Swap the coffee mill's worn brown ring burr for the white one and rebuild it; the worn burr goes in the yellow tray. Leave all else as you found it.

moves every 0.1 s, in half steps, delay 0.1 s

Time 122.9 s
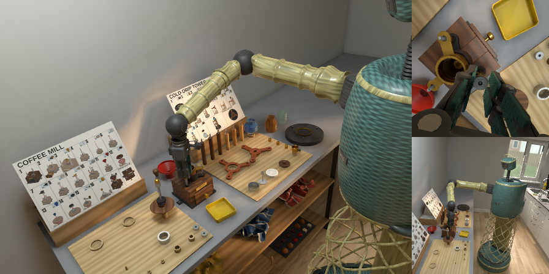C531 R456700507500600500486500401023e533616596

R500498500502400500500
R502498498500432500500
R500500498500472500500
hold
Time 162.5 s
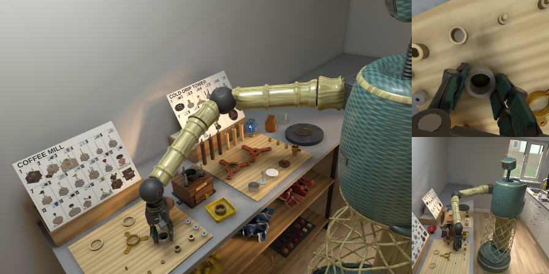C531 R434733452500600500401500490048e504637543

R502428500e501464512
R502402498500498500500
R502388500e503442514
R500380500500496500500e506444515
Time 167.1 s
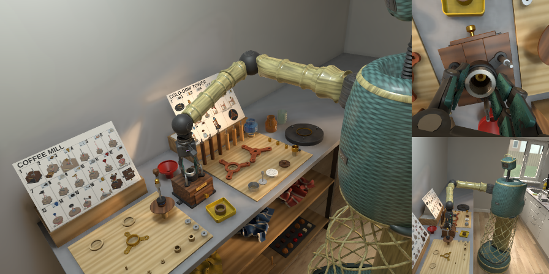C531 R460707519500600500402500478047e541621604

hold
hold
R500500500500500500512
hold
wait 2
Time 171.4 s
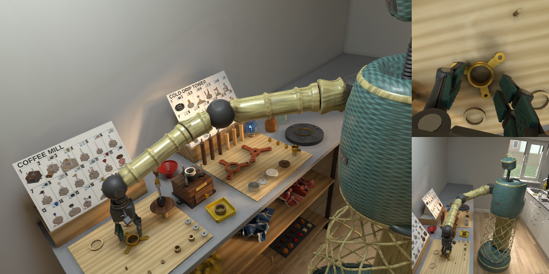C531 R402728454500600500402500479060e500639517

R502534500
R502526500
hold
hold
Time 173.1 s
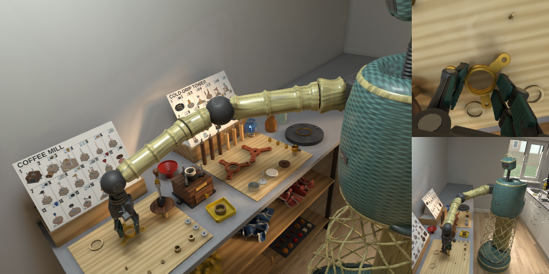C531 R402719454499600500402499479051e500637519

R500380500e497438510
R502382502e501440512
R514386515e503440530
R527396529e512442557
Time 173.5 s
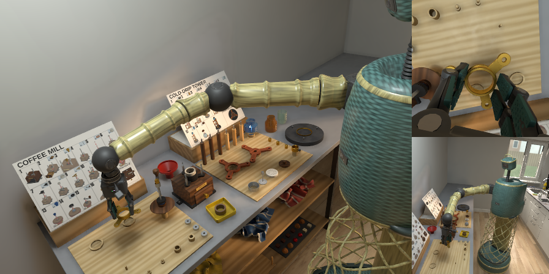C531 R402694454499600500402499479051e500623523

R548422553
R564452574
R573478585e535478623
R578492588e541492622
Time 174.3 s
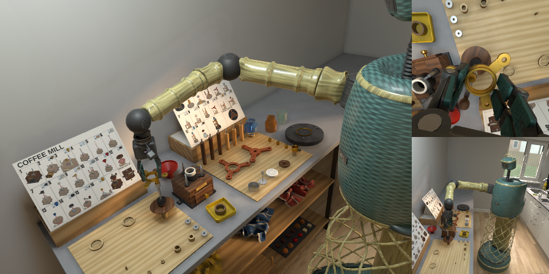C531 R430679485499600500402499479051e514610567

R578500588e562496596
R578500588e566498592
R580500588e572502591
R577506584e573506585
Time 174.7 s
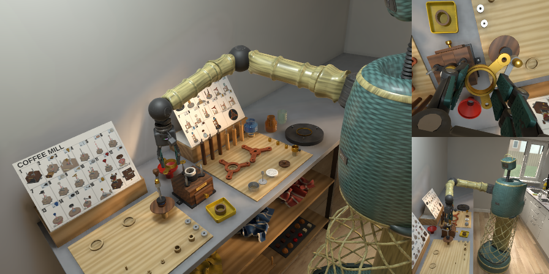C531 R446679504499600500402499479051e528609588

R568530575e564516570
R555554561e550526553
R532564535500498498500e525528528
R511562513e505524508
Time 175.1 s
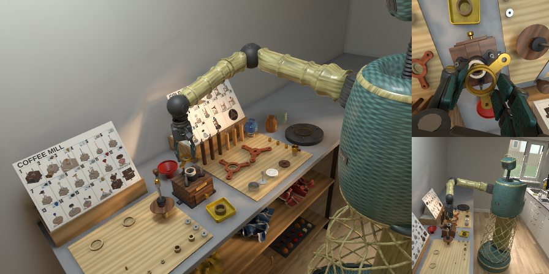C531 R460687519499600500402499479051e542612604

R502546502e498516500
R502524498e496510496
R502510500e498504498
Re500502500
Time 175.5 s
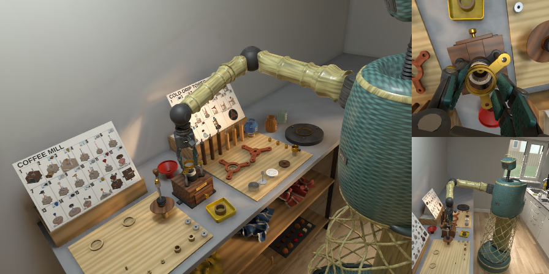C531 R460695519500600500402500478051e543616605

hold
R502498498
hold
hold
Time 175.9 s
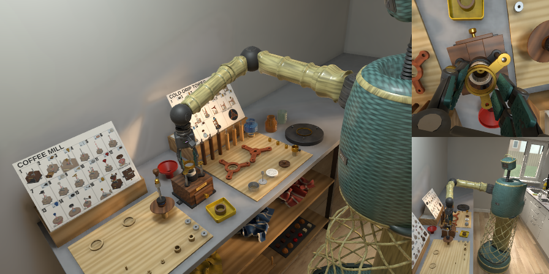C531 R460696520500600500402500478051e543616605

R500498498
R500496496
hold
hold
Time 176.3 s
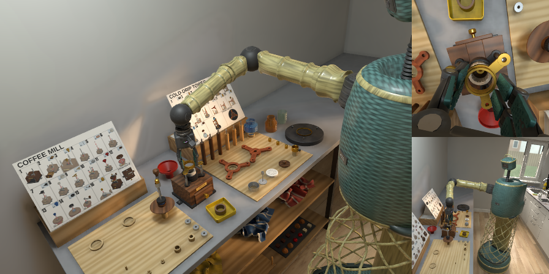C531 R460695519500600500402500478051e543616605

hold
R500502500
R500506502500502500500
R502508502
R502508500
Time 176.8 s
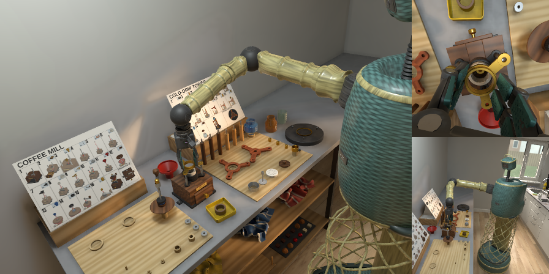C531 R460696519500600500402500479051e543616605

R500510498
R500510498
R502510498
R502508498
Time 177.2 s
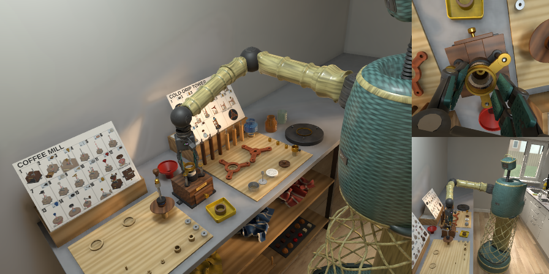C531 R460699520500600500402500479051e542617605

R502508498
R502508498
R500510498e498510500
R500510498e498512500
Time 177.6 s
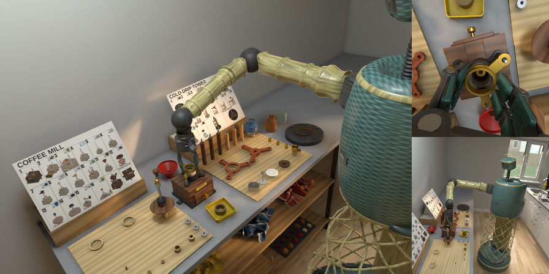C531 R460701520500600500402500479051e542617605

R502508498
hold
R502498498
hold
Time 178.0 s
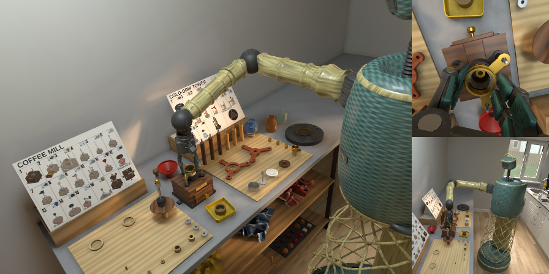C531 R460702520500600500402500479051e542619605

hold
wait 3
R500498500500500500510
hold
hold
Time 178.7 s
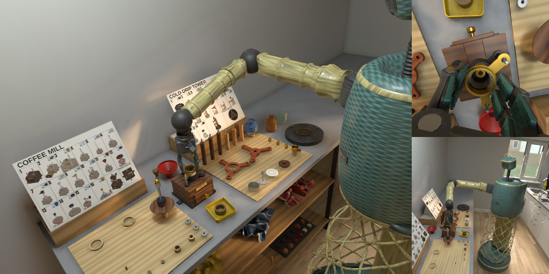C531 R460702520500600500402500479058e542619605

R502500498
R502490498
R502472498
R499456486502494500500
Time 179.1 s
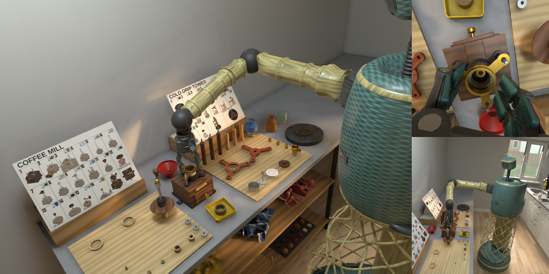C531 R460700519500600500402500479061e542618605

R498448460502486500500
R494458428500480500500e464484464
R493480400500480500500e446492443
R492496384500478498500e436496430
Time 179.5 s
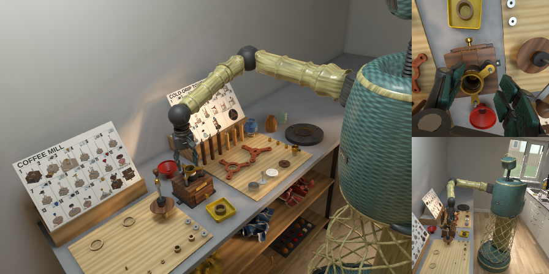C531 R460691509499600500405499469061e538614601

R491500380500478498500e436500424
R492512382500478500500e437504420
R492530388500476502500e441512420
R494556406500474502500e450526429
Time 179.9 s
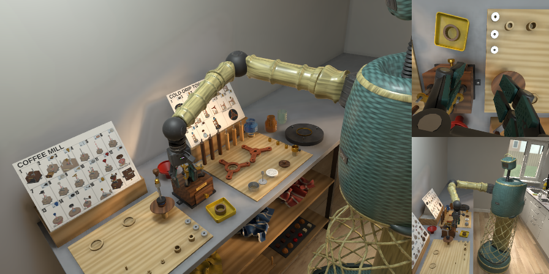C531 R458693484500600500412500453061e524613585

R495586434500472500500e464546449
R496604464498474500500e476552464
R499606486498480500500e488554483
R500586498500484502500e495544492
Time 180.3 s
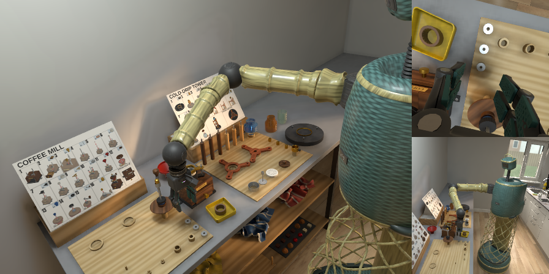C531 R457712471501600500422501437061e516621572

R500558502500490502500
R502534502500494500500
R500510500
hold
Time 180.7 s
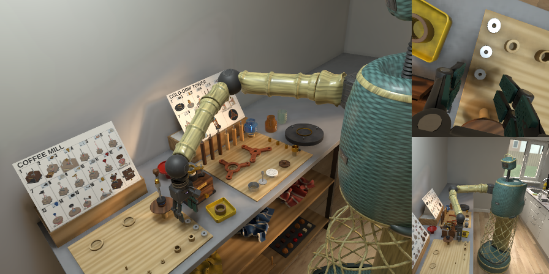C531 R457723471501600501427501432061e514628570

hold
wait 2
R500500502
hold
hold
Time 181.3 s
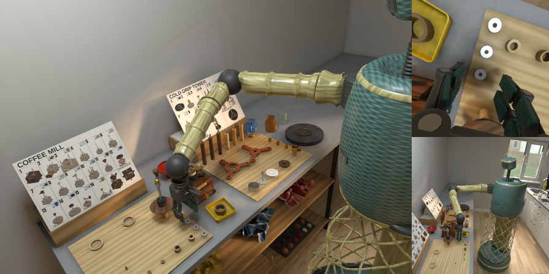C531 R457723471500600500427501432061e514628570

R500500500
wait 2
R500516500500500500473
R500532500e500522498
R502542498e500526498
R500542500e500526496
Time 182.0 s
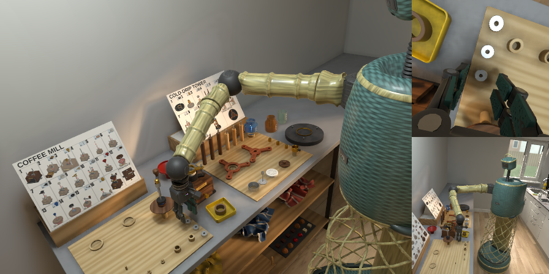C531 R457726472501600500427501432037e514630570

R500534500500500502500
R500524500
hold
R500504500
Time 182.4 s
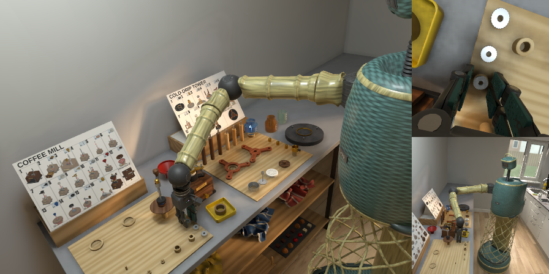C531 R457734471500600500427500432034e514634569

hold
hold
R500498500500500500486
hold
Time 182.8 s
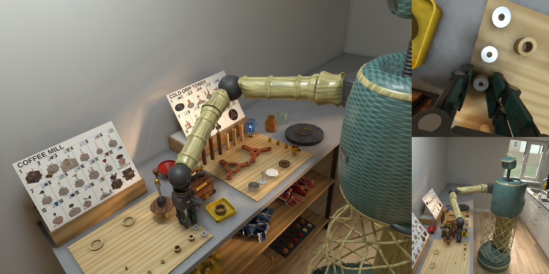C531 R457734472500600500427500432034e514635569

hold
hold
R500496498
R500482498500498500496
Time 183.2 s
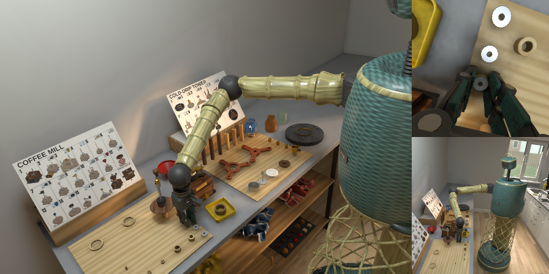C531 R457734472500600500427500432023e514635569

R502464498500494500500
R502438500500478500500e505468513
R500416500500464500500e505460513
R500400500500454498500
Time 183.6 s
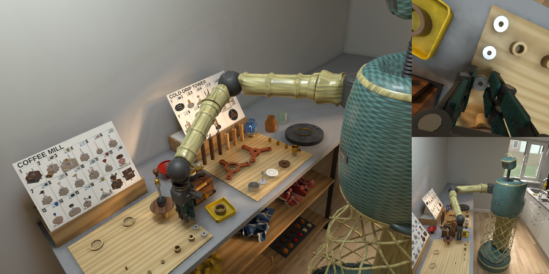C531 R457725472499600500435500424023e514630570

R500392502500450498500e507446511
R501392514502444498500e514454523
R501400532502440500500e521456532
R500418558500436500500e531462545
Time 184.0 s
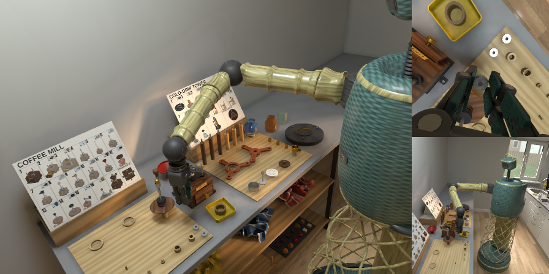C531 R457702474500600500469500405023e517620574

R501444582500432498500e543478562
R499468601502436498500e550490569
R499490605502444498500e552502569
R500502597502452498500e547510559
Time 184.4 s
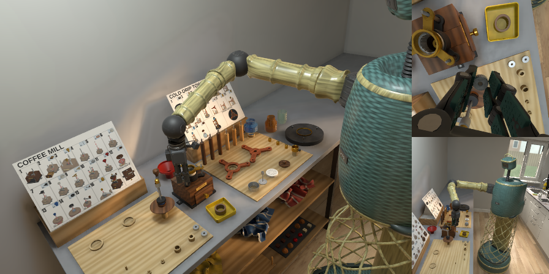C531 R457692492500600500516500401023e526614586

R500506580500458500500
R499516550500468500500
R500522522502478500500
R500516504502488500500
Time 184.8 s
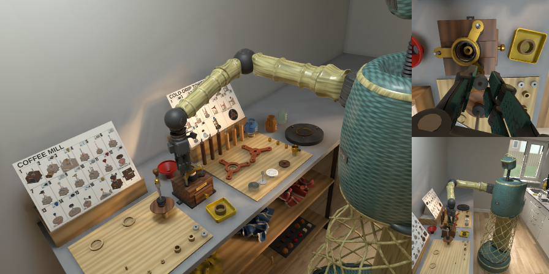C531 R457694507500600499543499410023e534616597

hold
hold
hold
hold
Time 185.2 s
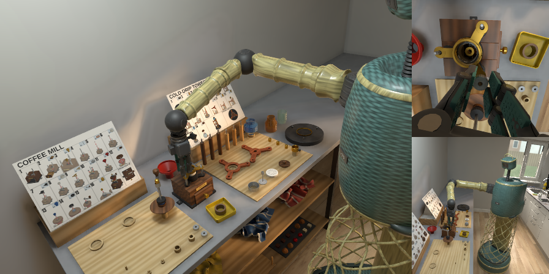C531 R457695507500600500546500411023e534616597

hold
R500500496
hold
hold
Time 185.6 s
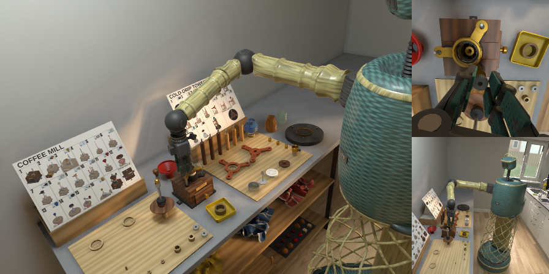C531 R456696507500600500546500411023e534616597

hold
R500502500
R500506500
R500508498
R502510498
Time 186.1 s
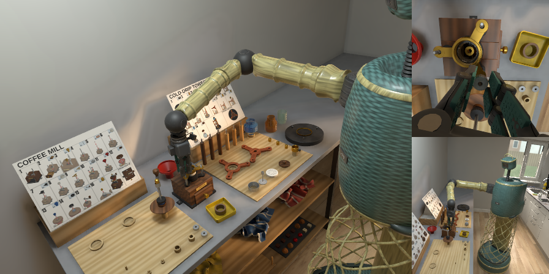C531 R456696507500600500546500411023e534616597

R502510498
R500510500
R500496498
hold
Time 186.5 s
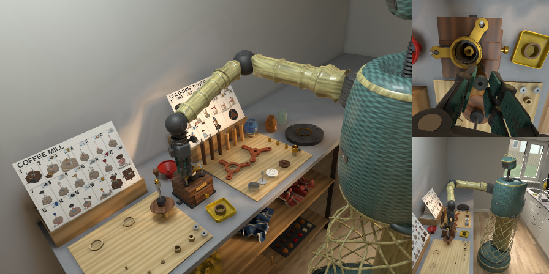C531 R456699507500600500546500411023e534617596

hold
hold
hold
hold
R502500500
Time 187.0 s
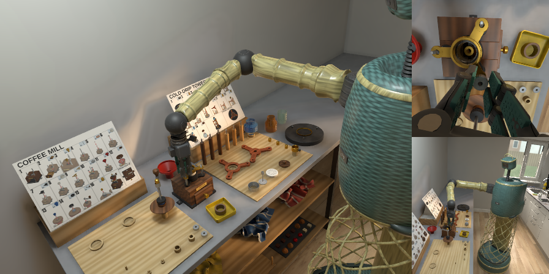C531 R456698507500600500546500411023e534617596

R502502500
R500506498
R500506498
R500504498
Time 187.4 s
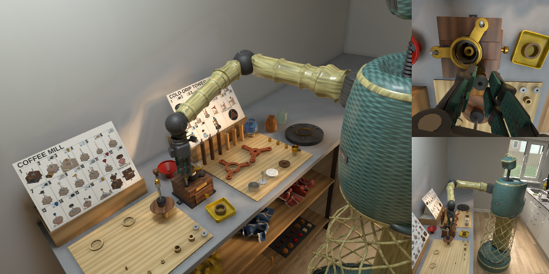C531 R456699507500600500546500411023e534617596

R502504500
R502506500
R500506498
R500506498
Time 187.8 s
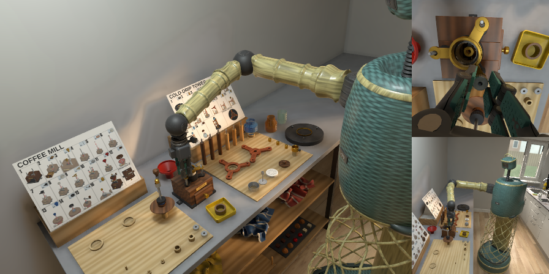C531 R456700507500600500546500411023e534617596

R502506498
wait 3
R500506498
R502506498
R502506500
R504506500
R504506496
R502506496
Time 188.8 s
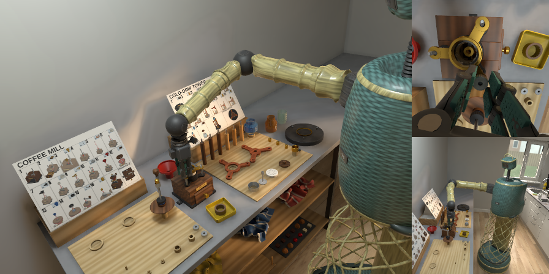C531 R456700507499600500546500411023e534617596

hold
hold
R500508496
hold
R498506498
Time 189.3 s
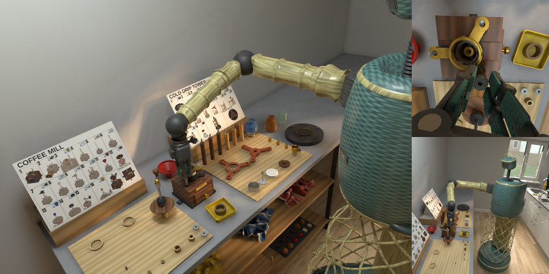C531 R456700507500600500546500411023e533617596

hold
R498506500
R500506502
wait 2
R502508502
hold
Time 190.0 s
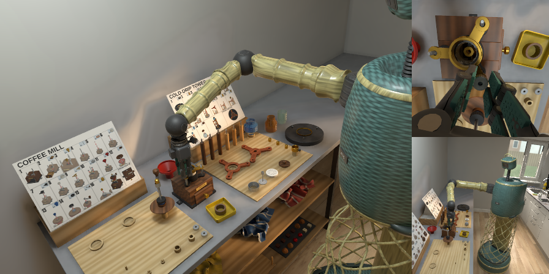C531 R456700507500600500546500411023e533617596

R504506502
R506508499
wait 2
R508506497
R508508495
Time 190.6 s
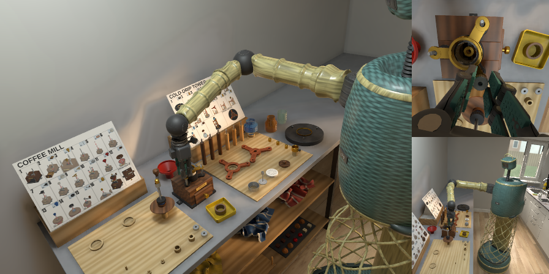C531 R456700507499600500546500411023e534617597

R506508495
R504508496
R502506496
R500506498
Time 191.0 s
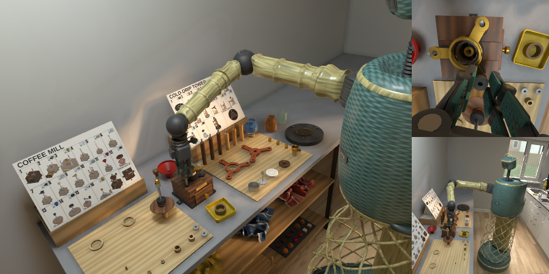C531 R456700507499600500546501411023e534617596

R498508498
R498508500
hold
R498506500
R496506500
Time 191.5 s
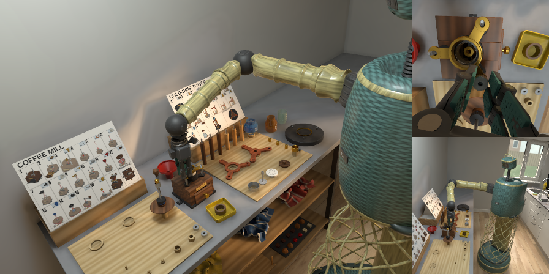C531 R456700507500600500546500411023e533617596

hold
R494508499
R492508501
R490506503
hold
R498502500500500500500
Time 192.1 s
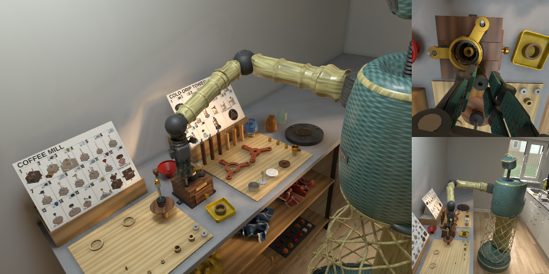C531 R456700507501600500546499411023e533617596

hold
hold
hold
hold
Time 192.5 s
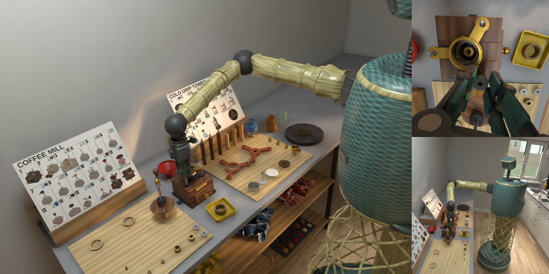C531 R456700507501600500546499411023e533616596

R498502498500500502500
R498502498500508502500
R498502500500544502500e500500500
R498502500500582502500
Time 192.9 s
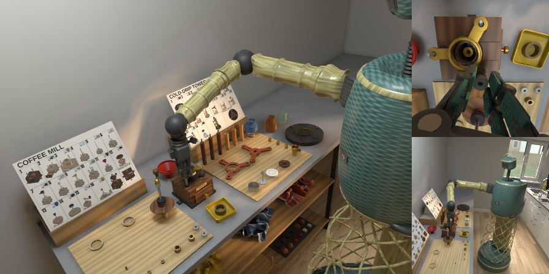C531 R456700507501600500541499409023e533616596

R498502500500600502500e500500500
R498502498500604502500
R500502498500606502500e500500500
R500502498500606502500
